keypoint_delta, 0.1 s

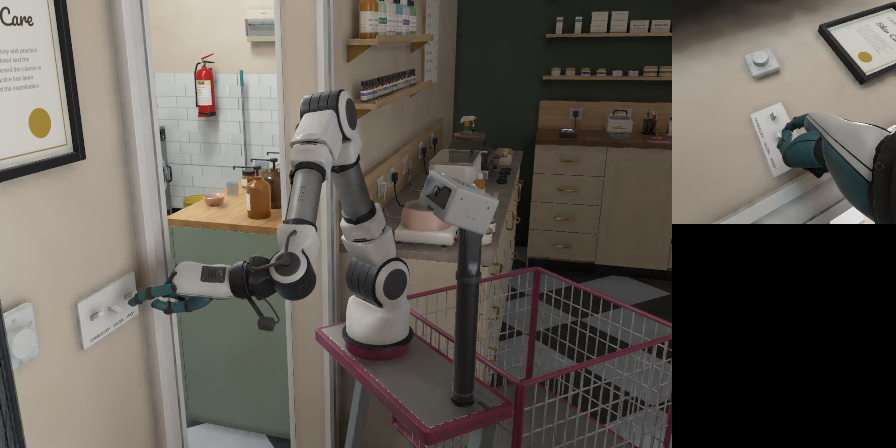R -304 457 1032, -69 62 37, -72 -58 -38, 0, tips 33 78 94, 30 108 122, 6 40 64, -10 38 59. Camera 1596, 0 28 96, 100 1 0

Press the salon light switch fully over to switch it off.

R543472497500500501500500501t500500500i499501500m500500500r500500500
